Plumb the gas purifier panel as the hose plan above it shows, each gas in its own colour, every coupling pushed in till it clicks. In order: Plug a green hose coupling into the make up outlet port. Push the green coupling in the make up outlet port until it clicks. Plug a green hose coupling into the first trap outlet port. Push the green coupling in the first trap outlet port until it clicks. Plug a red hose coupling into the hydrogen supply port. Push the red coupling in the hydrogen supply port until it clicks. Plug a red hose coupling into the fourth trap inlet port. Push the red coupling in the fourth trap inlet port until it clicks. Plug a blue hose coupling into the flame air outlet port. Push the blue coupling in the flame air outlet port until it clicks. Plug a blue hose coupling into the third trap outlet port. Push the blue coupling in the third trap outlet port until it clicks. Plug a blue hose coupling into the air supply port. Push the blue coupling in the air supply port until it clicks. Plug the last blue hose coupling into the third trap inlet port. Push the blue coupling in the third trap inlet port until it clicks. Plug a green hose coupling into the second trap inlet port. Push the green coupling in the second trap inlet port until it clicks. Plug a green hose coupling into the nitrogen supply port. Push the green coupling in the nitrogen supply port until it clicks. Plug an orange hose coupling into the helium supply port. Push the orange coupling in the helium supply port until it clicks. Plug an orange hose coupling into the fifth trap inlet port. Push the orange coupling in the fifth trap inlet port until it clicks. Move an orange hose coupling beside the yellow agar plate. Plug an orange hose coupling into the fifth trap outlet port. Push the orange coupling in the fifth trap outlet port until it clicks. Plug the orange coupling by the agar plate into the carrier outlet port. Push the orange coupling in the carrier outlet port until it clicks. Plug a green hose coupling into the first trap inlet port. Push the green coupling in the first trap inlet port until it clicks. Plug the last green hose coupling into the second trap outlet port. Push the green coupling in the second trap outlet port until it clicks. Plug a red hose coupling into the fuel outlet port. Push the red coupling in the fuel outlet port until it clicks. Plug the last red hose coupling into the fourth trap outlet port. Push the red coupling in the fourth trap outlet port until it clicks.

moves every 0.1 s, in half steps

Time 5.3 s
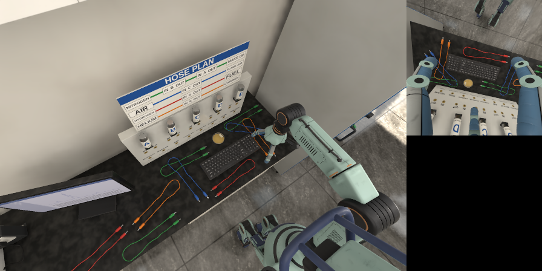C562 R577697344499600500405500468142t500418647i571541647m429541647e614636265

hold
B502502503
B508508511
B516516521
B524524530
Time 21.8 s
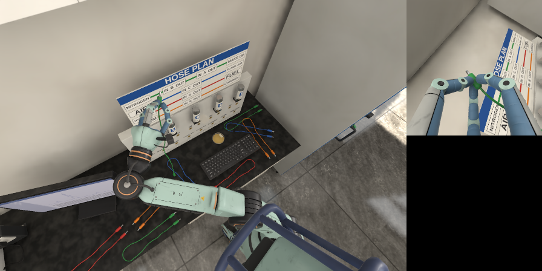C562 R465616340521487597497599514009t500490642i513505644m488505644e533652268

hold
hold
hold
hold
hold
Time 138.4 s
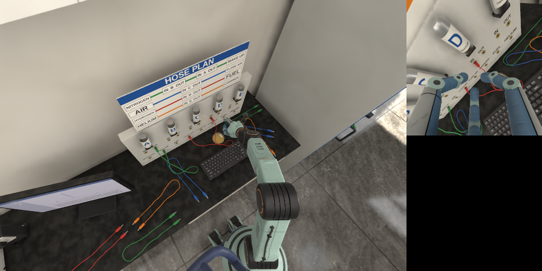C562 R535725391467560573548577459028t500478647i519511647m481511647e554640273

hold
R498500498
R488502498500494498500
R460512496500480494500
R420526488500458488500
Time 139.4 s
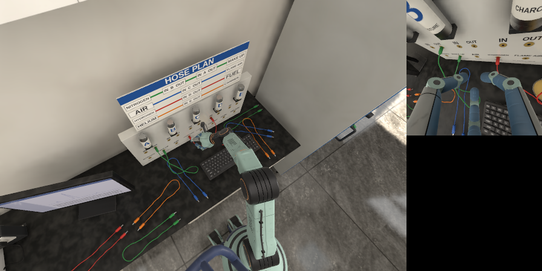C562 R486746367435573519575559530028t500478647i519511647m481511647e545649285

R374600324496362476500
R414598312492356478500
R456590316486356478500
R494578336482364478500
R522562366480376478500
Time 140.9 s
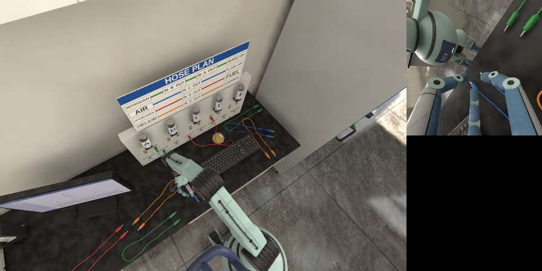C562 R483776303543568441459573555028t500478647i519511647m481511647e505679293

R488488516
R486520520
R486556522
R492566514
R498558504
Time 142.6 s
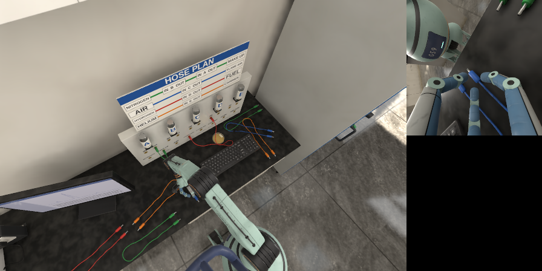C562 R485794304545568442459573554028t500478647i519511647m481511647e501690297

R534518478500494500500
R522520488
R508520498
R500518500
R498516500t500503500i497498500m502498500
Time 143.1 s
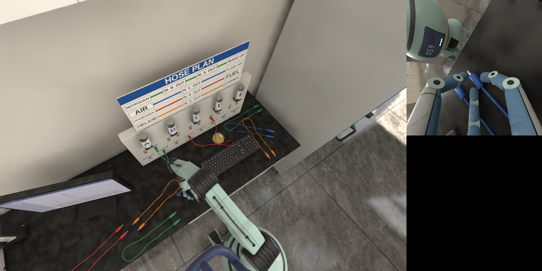C562 R489799301546568443458573553027t500478647i519510646m481510646e501691298

R500512500t500504499i496498499m504498499
R502510498t500508497i492498497m509497497
R502508498t500511496i488496495m513496495
R500508498t500509496i488497495m512496495
R500506500t500506497
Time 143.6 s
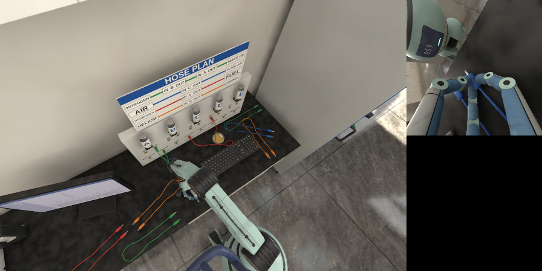C562 R489800301546568443458573553010t500487644i513504643m487503644e501692298

R500506500m510498496
R500508500t500505498
R500510500
Rm510500496
R500508498
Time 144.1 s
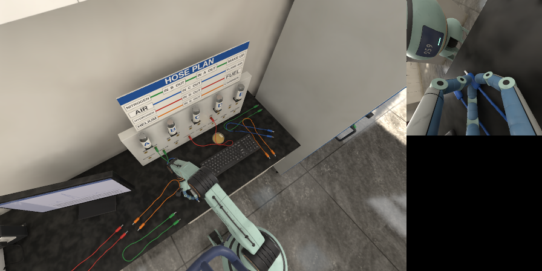C562 R489800302546568443458574553011t500486644i513503643m487502644e501693298

R500500498
R500492498
R500480498
R500468500i490498496m511497495
R500460500t500502499i489498495
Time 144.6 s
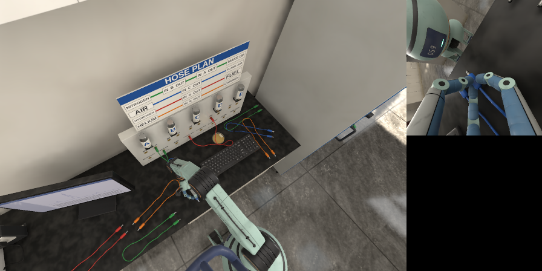C562 R489796301546568443458573553009t500490643i513504644m487505644e502689297

R500460500
R500474500
R500490500m512497494
hold
Rt500501500i488498495
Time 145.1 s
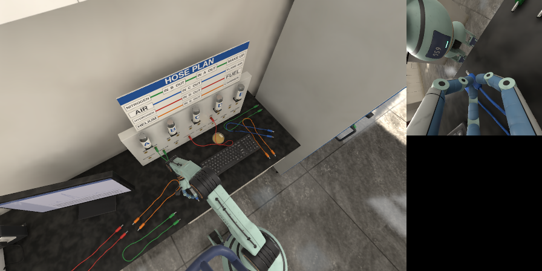C562 R489791301546568443458573553009t500490643i513504644m487505644e503685296

hold
Ri488499495
R500496502500502500500t500502499i487498494m514497493
R498484504500508498500t500503498i486497493m515496492
R496468506500518498500
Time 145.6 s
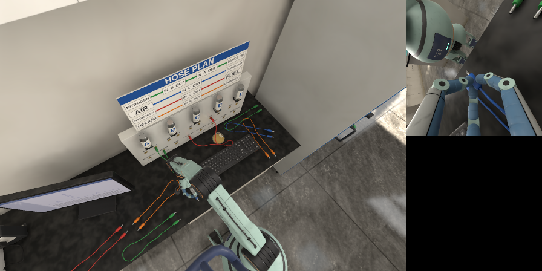C562 R489788302544568441461574555008t500490643i513505644m487505644e504684296

R494452508498528498500
R492440512498534498500t500502499i485497492
R490436518498538498500
R488438518498538498500t500501500
R484440520500536500500m516496492
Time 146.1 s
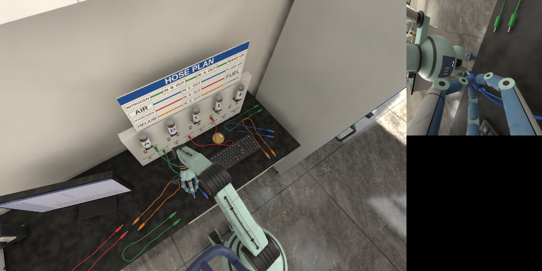C562 R485772306523567429482575564008t500490643i513505644m487505644e512676297

R482440522500538502500i485498493
R484442522500538502500
R484446522500538500500
R484446522500538500500i485498492m516497491
R482444522498536502500
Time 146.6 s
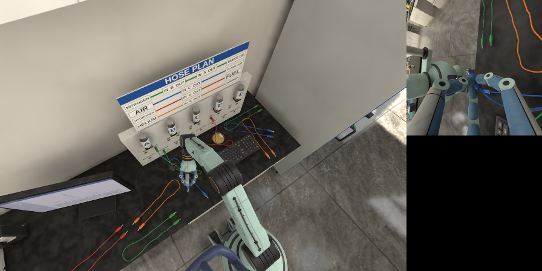C562 R480756312496567426505574567008t500490643i513505644m488505644e521668296

R482442524498536502500
R482440526498538500500i484498492
R480436526498538500500
R476430528500538500500
R474422530500538500500
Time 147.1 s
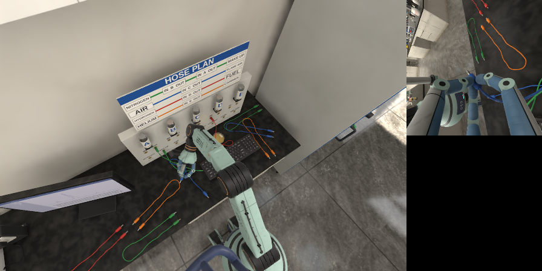C562 R473738319470567431528575561008t500490643i512505644m488505644e528661293

R474414532502536500500m517497491
R474408532504534498500t500501500
R472402530506532496500t499500500
R474400528506530496500
R476398526506530496500
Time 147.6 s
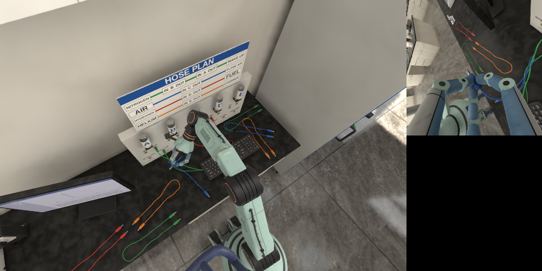C562 R466711328453571447547571552008t500490643i512505644m488505644e533653286

R480398524504530498500
R482396520500530504500
R486396516496530510500
R490394514494530514500i483498491
R494396512490528518500t500499500
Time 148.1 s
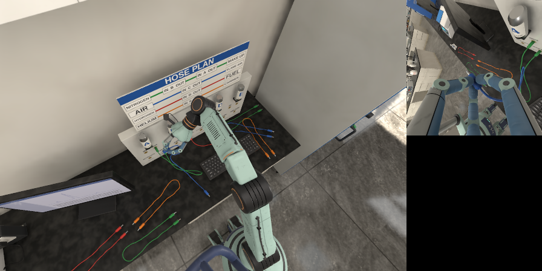C562 R461682333436566461555575536008t500490643i512505644m488505644e538647280

R494398510486526522500m518497490
R496404508486522524500t500499501
R498410504488518524500m517498491
R500424502490512522500
R500436500492508518500
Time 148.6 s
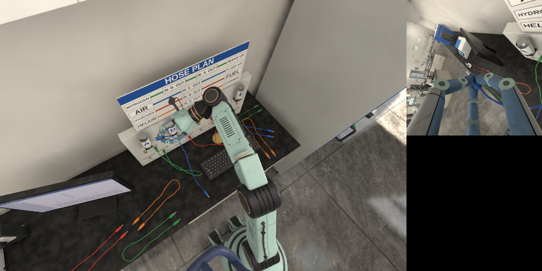C562 R460657334418547466543588518009t500489644i512505644m488505644e542644276

R500450500494506512500
R500460500496506510500
R500466500496504508500
R502470500496504508500
R500474500
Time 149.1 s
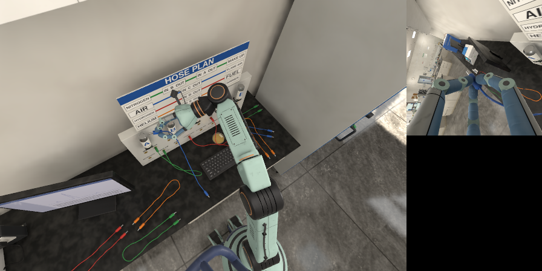C562 R460647335413539469536592513009t500489644i512505644m488505644e543643275

R500476500498502506500
R500476500498502506500
R502476500498502504500
R502476498498502504500
R500476500498502504500
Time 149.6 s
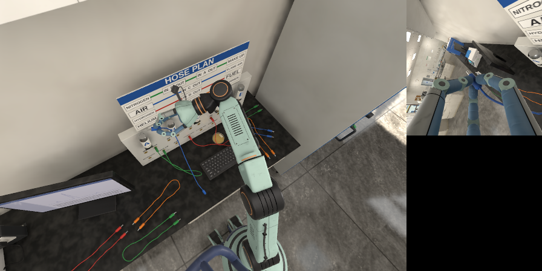C562 R461640334411535470533594511009t500489644i512505644m488505644e544643275

R500474500500502504500
R500474500500502504500
R500474498500502506500
R500476498
R500474500500502504500
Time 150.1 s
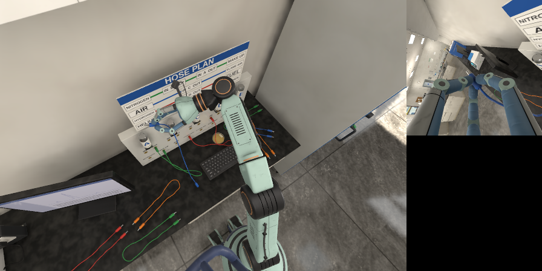C562 R461633334410531471530595510009t500489644i512505644m488505644e544643275

R500472500500502504500m518498491
R500470500502502504500
R500464500504502506500
R500454500506502508500m517498491
R502446500508500508500
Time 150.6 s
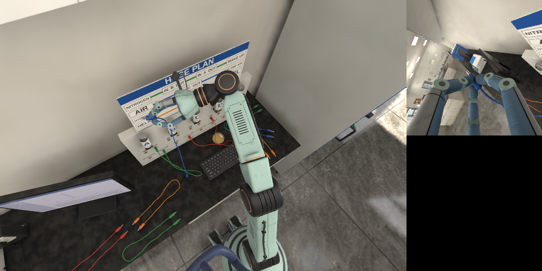C562 R461622334408528474525596513009t500489644i512505644m488505644e544644277

R500450500508500508500
R500462500508500506500
R500480500
hold
hold
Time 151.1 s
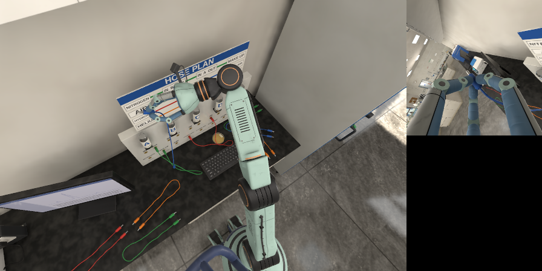C562 R461616334407526475522596518009t500489644i512505644m488505644e543646281

hold
hold
hold
hold
hold
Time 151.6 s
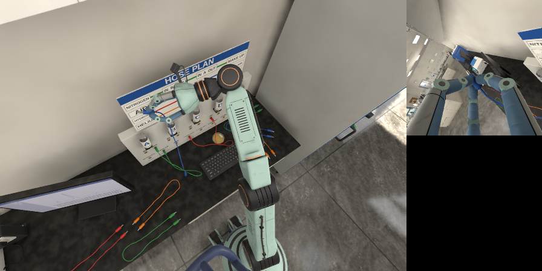C562 R461615334407526475522596518009t500489644i512505644m488505644e543646281

hold
hold
hold
hold
Rt500499500i482498490
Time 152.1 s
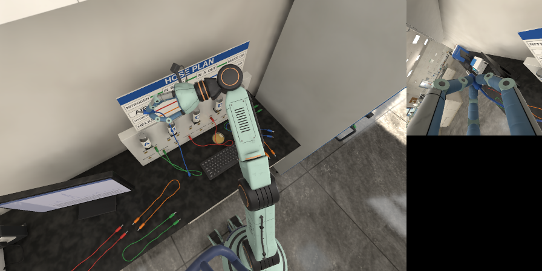C562 R461615334407526475522596518009t500489644i512505644m488505644e543646281

hold
Ri483498491
Rm517499491
hold
hold
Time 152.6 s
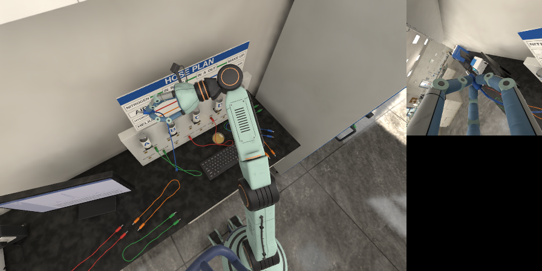C562 R461615334407526475522596518010t500488644i512505644m487505644e543646281

Rm518498491
hold
hold
hold
hold
